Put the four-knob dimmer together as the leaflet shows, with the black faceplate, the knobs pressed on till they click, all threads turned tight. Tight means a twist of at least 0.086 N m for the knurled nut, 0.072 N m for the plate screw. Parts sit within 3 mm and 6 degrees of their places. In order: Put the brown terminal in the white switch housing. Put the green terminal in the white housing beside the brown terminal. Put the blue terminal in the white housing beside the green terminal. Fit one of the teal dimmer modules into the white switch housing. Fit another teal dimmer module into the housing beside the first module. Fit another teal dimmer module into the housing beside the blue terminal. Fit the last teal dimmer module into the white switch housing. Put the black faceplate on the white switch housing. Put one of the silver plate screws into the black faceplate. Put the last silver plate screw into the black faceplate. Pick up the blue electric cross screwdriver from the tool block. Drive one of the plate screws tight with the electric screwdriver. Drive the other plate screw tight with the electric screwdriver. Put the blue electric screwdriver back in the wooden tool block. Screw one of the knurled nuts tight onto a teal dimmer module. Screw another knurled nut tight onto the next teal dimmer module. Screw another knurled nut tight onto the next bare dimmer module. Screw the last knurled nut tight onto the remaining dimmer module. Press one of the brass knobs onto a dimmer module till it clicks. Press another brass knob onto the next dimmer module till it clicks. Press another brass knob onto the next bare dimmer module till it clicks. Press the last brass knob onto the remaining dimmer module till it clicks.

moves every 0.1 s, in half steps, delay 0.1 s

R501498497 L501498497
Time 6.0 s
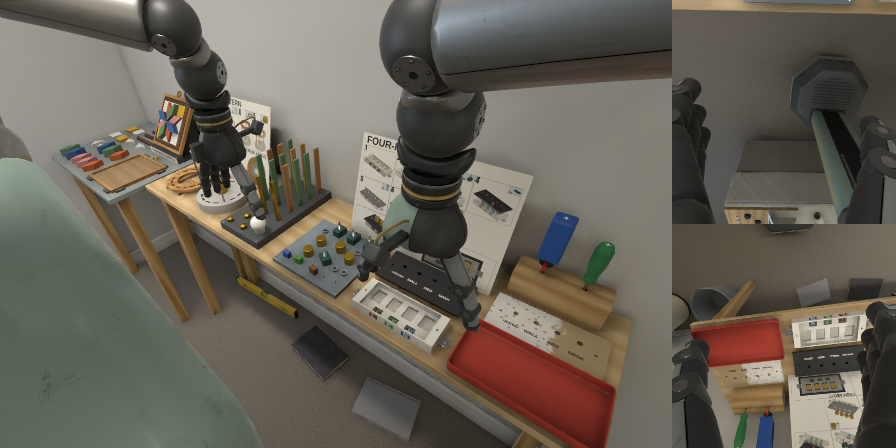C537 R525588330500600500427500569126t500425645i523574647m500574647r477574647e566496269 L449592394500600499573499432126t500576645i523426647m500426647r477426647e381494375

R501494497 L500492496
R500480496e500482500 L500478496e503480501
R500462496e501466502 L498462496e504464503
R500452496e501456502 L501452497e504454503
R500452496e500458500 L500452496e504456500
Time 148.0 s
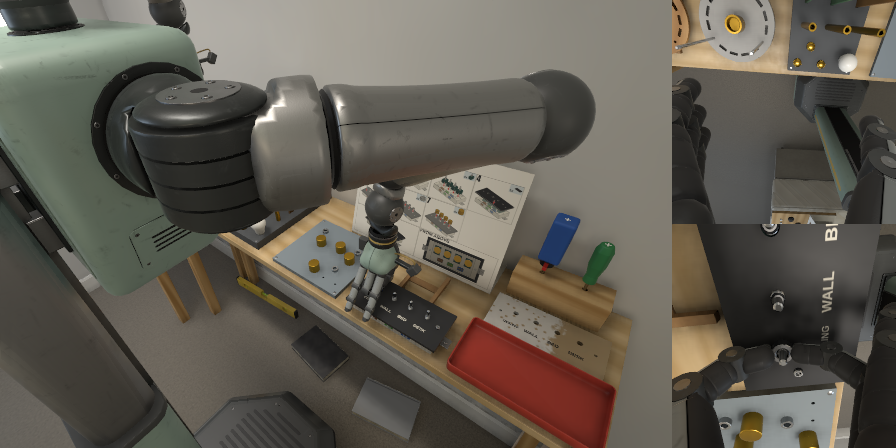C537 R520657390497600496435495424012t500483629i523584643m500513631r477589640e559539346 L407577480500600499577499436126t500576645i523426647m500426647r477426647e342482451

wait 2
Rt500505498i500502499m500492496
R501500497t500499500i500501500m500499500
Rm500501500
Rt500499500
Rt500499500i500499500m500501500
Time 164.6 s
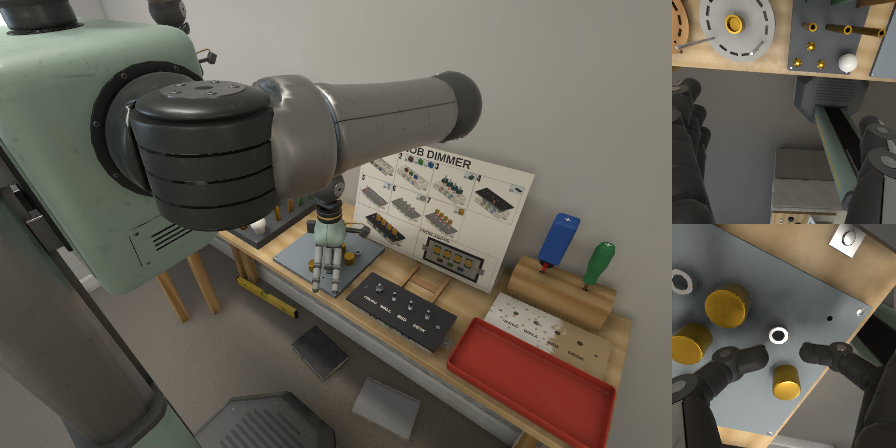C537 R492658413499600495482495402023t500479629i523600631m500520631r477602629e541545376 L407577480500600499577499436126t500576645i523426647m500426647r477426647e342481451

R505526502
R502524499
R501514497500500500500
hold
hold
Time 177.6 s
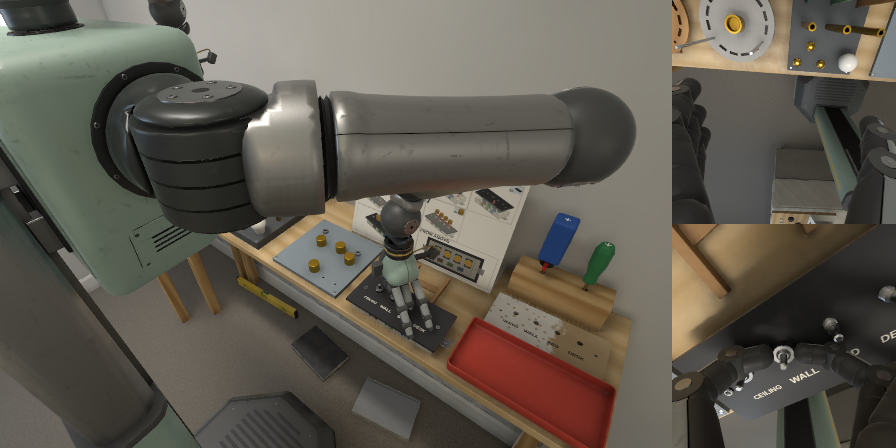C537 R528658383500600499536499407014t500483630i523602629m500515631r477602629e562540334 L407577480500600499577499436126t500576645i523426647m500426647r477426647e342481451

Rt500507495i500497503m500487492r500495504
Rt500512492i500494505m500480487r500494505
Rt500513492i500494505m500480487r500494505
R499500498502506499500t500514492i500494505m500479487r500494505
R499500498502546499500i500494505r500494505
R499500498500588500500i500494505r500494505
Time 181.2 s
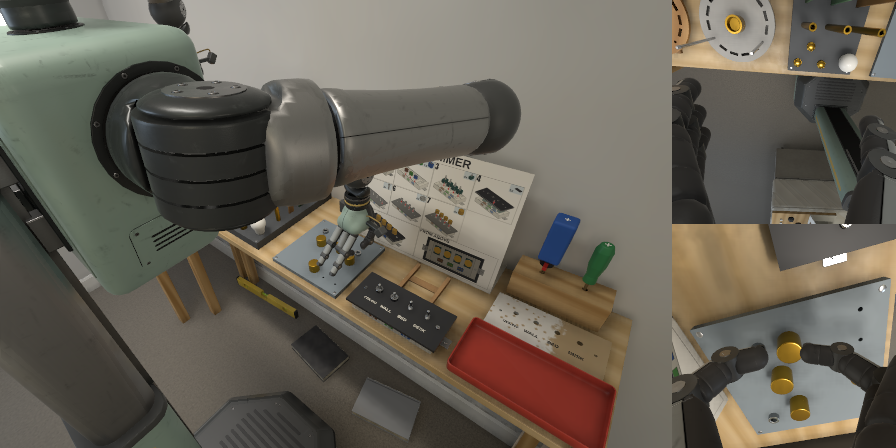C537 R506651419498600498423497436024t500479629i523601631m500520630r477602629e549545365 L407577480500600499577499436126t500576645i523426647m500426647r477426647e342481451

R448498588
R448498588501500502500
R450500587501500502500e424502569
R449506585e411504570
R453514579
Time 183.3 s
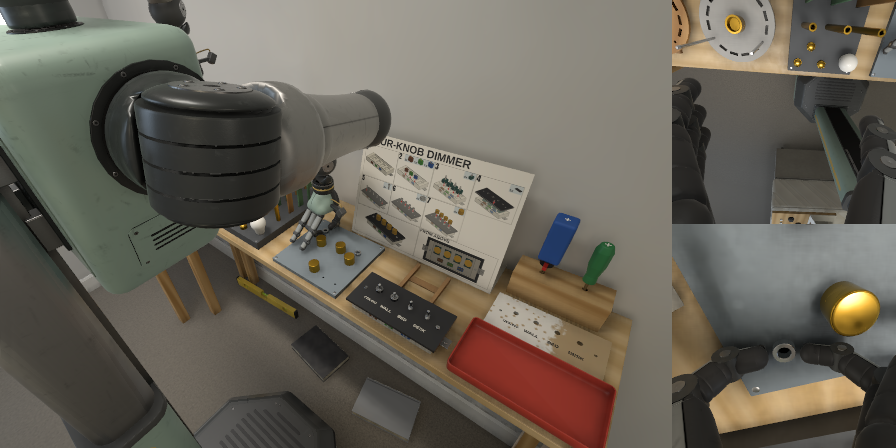C537 R484664454496600496423494436024t500479628i523601631m500520630r477602629e512556395 L407577480500600499577499436126t500576645i523426647m500426647r477426647e342481451

hold
R500498496
hold
R502500495
hold
R500500496
hold
Rt500503500m500497500
Rt500505500m500496500
Rm500496500
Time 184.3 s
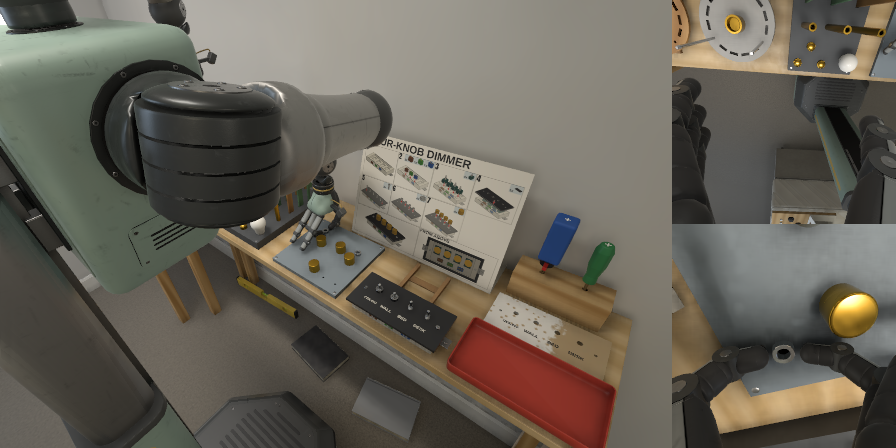C537 R485664453496600496423495436023t500479629i523601631m500520630r477602629e512556395 L407577480500600499577499436126t500576645i523426647m500426647r477426647e342481451

Rm500496500
Rt500503500m500496500
Rt500498500m500499500
Rt500501498i500501499m500495497r500499501
Rt500504497i500497502m500490495r500496504
Rt500507496i500494505m500487493r500492506
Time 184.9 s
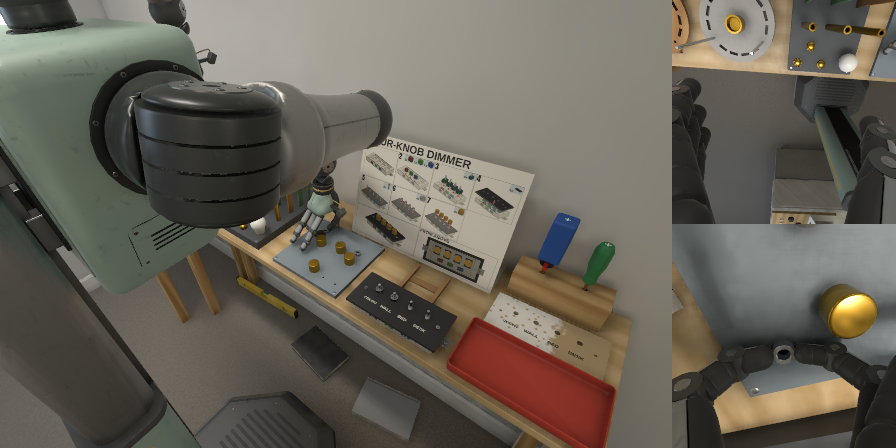C537 R485664453496600496423494436015t500483628i523601631m500515630r477602629e512556395 L407577480500600499577499436126t500576645i523426647m500426647r477426647e342481451

Ri500493506m500489494r500492506
R501486497t500509496i500495504m500488494r500494505
R501464497i500495503r500493504
R507446486r500493504
R521436464500498500500i500497502r500493504
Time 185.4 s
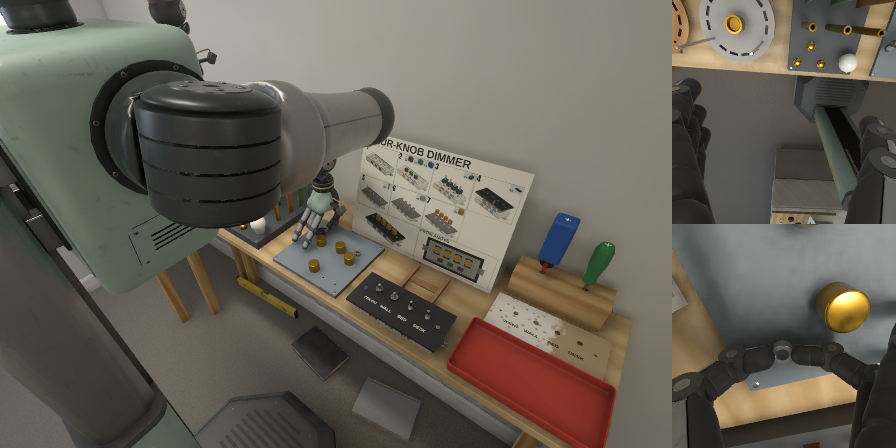C537 R485661453496600496423494436012t500484628i523592638m500513629r477593637e514554395 L407577480500600499577499436126t500576645i523426647m500426647r477426647e342481451

R536446439500496500500i500495503r500493504
R548468418500494500500i500494503r500493504
R554488408499494503500i500496502r500493504
R555496406499494503500i500497502r500494503e575486434
R553498411500494500500i500496502
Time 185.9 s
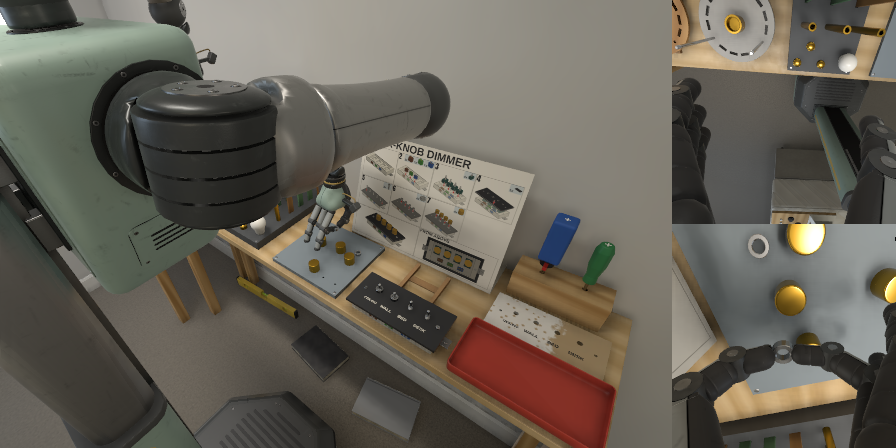C537 R493650439496600497426495433012t500484628i523585642m500513630r477583643e535547382 L407577480500600499577499436126t500576645i523426647m500426647r477426647e342481451

R553498411500494500500
R555498410498494501500i500498501
R561500408498494501500i500498500
R562500411499494498500
R563498413499496498500
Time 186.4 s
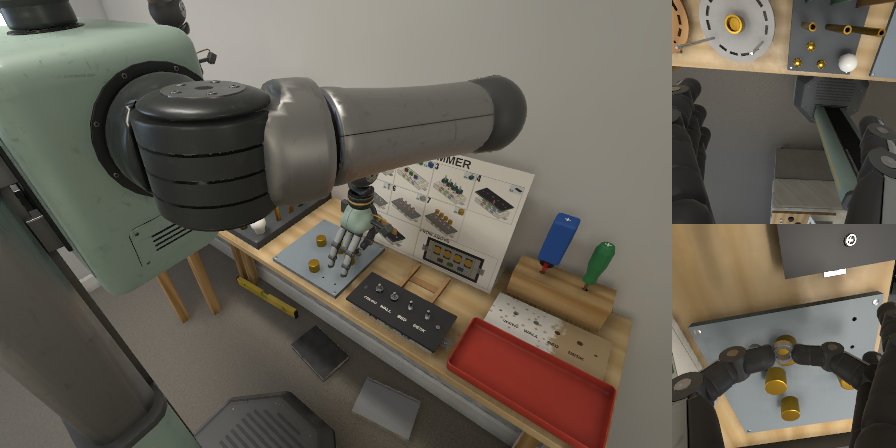C537 R509650415496600496430495429012t500484628i523581644m500513630r477578645e552544361 L407577480500600499577499436126t500576645i523426647m500426647r477426647e342481451

R562498411500496500500i500499501
R559498408498494501500e530486409
R554498413498494501500e523484412
R553500411500494500500e518488406
R546502423e511494415
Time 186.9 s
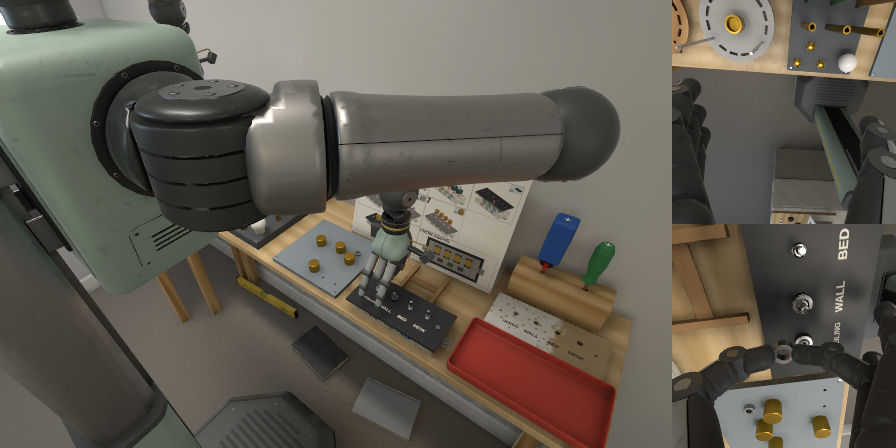C537 R526650391497600496433495426012t500484628i523579645m500513630r477578645e561540335 L407577480500600499577499436126t500576645i523426647m500426647r477426647e342481451

R533506443500498500500e505496440
R520506467500498500500
R508502485
hold
hold
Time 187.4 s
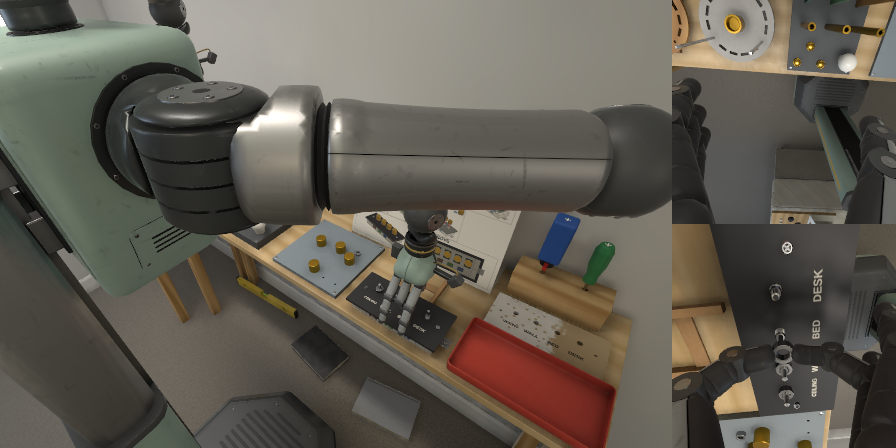C537 R536651376497600496436495424012t500484628i523578645m500513630r477578645e563539320 L407577480500600499577499436126t500576645i523426647m500426647r477426647e342481451

hold
hold
hold
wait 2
R499508498
R501516497
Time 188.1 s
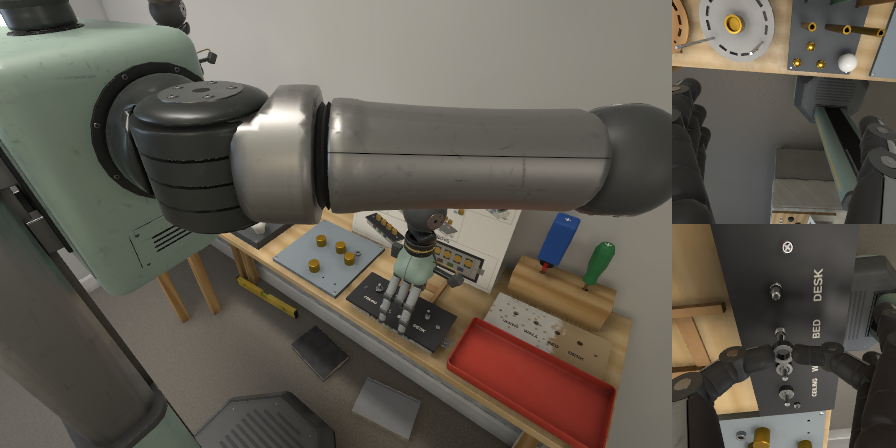C537 R536651376497600496436495424012t500484628i523578645m500513630r477578645e563539320 L407577480500600499577499436126t500576645i523426647m500426647r477426647e342481451

R501520497
R502518499
R499514498
R499510498
R499508498
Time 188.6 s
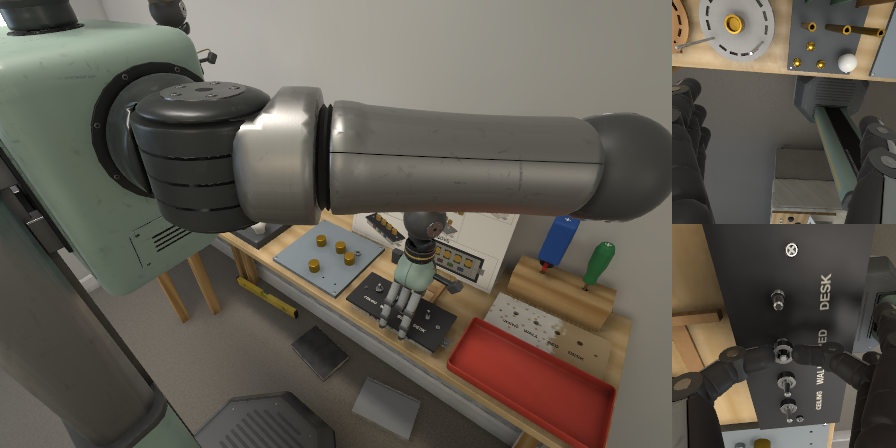C537 R537656376497600496436495424012t500484628i523578645m500513630r477578645e563542322 L407577480500600499577499436126t500576645i523426647m500426647r477426647e342481451

R499508498
hold
hold
hold
Rt500504498m500493497
R499496498t500500499m500499500
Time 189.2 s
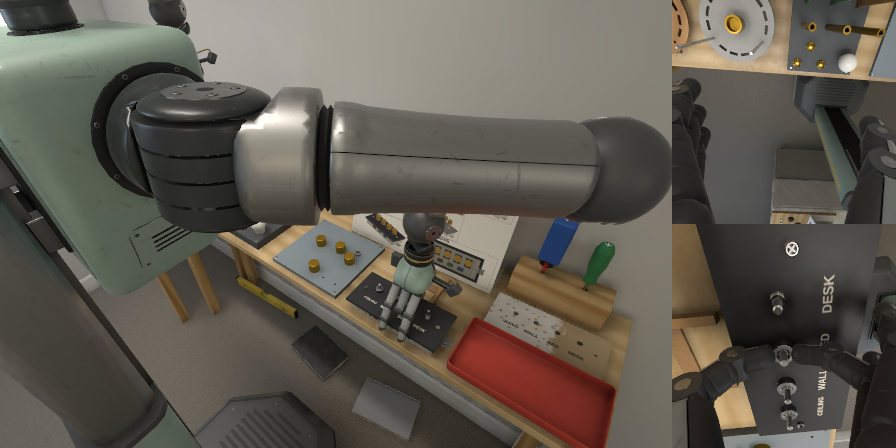C537 R536657376497600496436495424012t500484628i523578645m500513630r477578645e563543322 L407577480500600499577499436126t500576645i523426647m500426647r477426647e342481451

Rt500499500m500501500
Rt500499500
Rt500499500m500501500
Rt500498500m500502500
Rt500497500m500502500
R496500497
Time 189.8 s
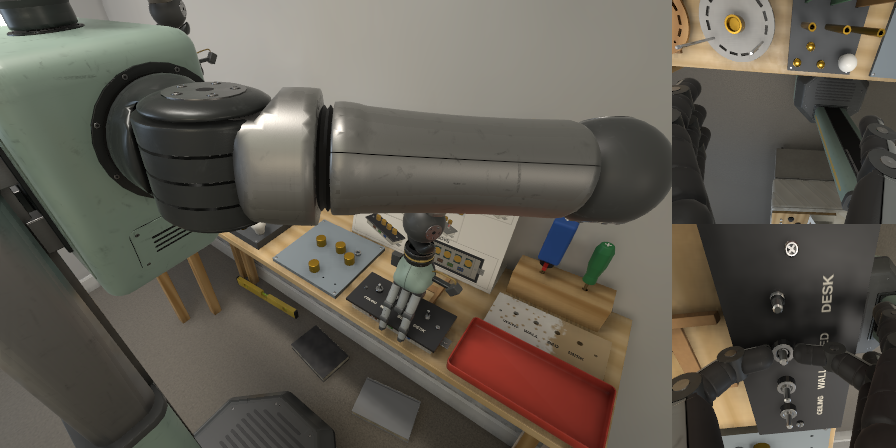C537 R536657376497600496436495424015t500482628i523578645m500515630r477578645e563543322 L407577480500600499577499436126t500576645i523426647m500426647r477426647e342481451

R478500499505500496500i500510495m500502500r500510495
R466500498507500492500i500514492r500514492
R497500479i500514492r500514492
R536500463t500502500i500511493r500512492
R551502481500500500500t500504499i500507495r500507495
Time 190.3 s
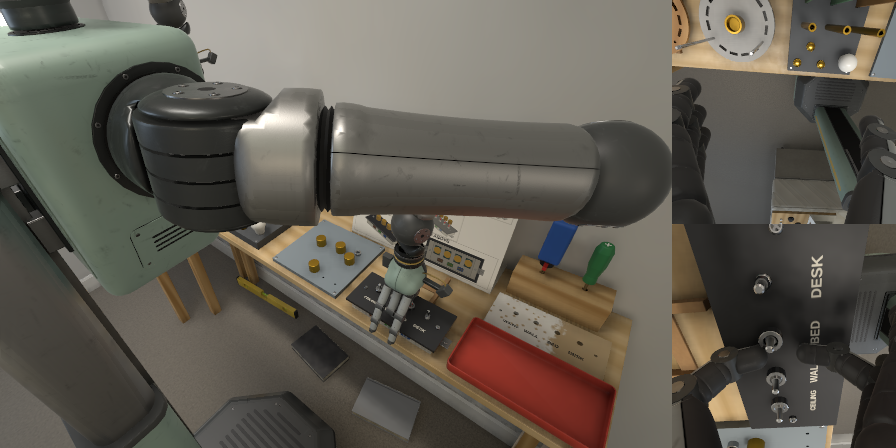C537 R534657376500600500436500423023t500477630i523590639m500517630r477590639e563543320 L407577480500600499577499436126t500576645i523426647m500426647r477426647e342481451

R534502517e500494515
R494498540i500504497r500504497e501498548
R456498543i500507494r500505496
R444498517t500500501
R461498483i500504496m500497500
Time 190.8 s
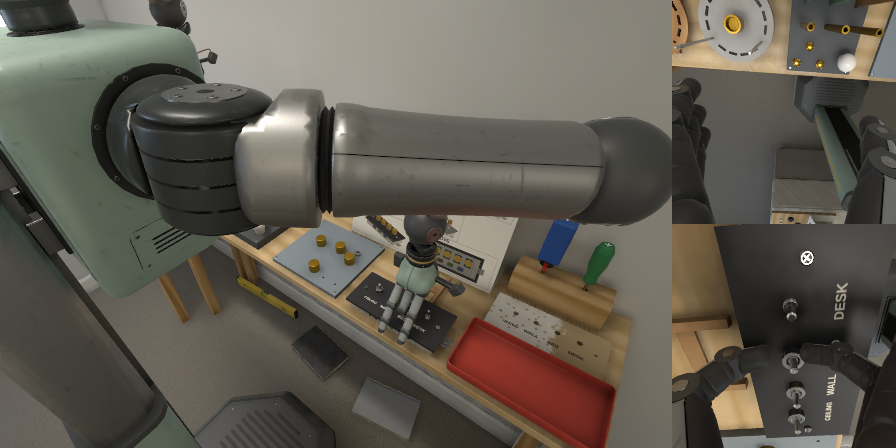C537 R537657378500600499436499423023t500481629i523597634m500521631r477599632e563543323 L408577479500600499577499436126t500576645i523426647m500426647r477426647e342482451

R505500454i500502498r500502498
R542500454i500502498
R557502476t500501499i500504496
R537502514t500503498i500504496
R495498542
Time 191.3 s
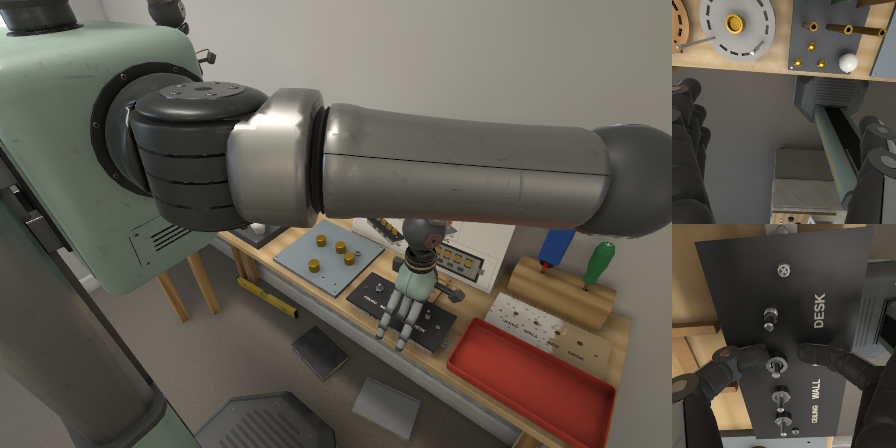C537 R539657373500600499436500423021t500479630i523600632m500518631r477602630e563542316 L407577480500600499577499436126t500576645i523426647m500426647r477426647e342482451

R456498543e498504561
R445498515
R461498483
R503500454
R542498454
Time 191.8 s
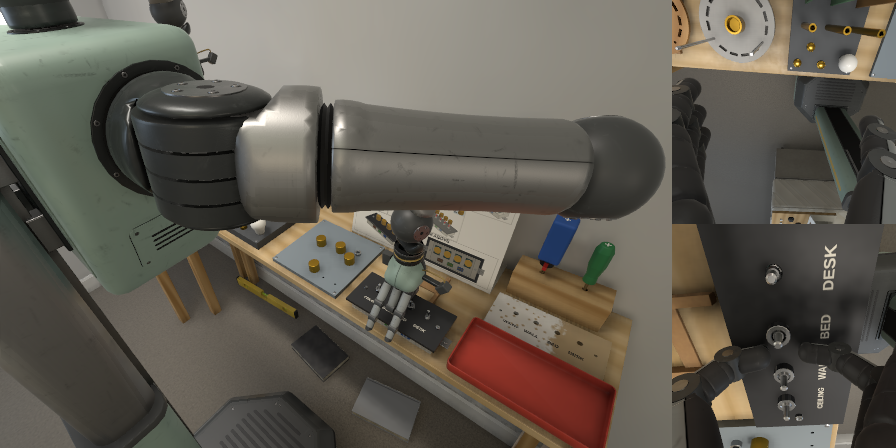C537 R532657377500600499436500423020t500481629i523599632m500518631r477602629e562543323 L407577480500600499577499436126t500576645i523426647m500426647r477426647e342481451

R559502475r500501500
R538504511
R497500541
R457498544
R443496516r500501499e498504534
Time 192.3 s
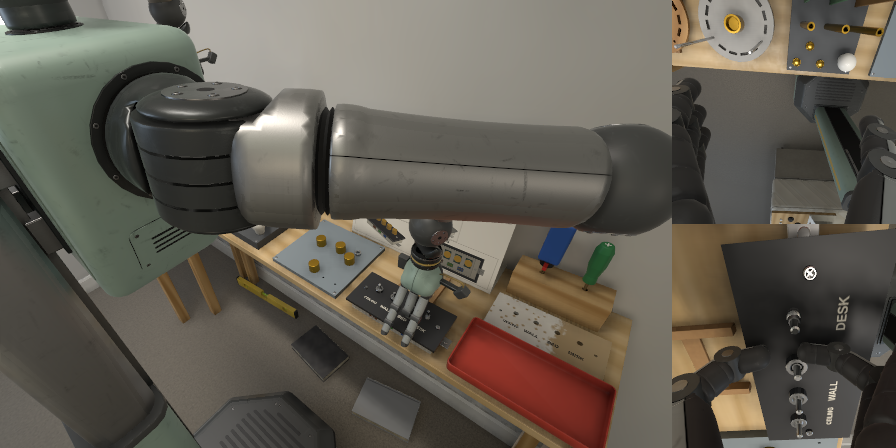C537 R540658376500600499436500423021t500480629i523599632m500519631r477602630e563543320 L408577479500600499577500436126t500576645i523426647m500426647r477426647e342481451

R461496483
R504498456
R542500454
R557502476t500501500
R538504511t500503499
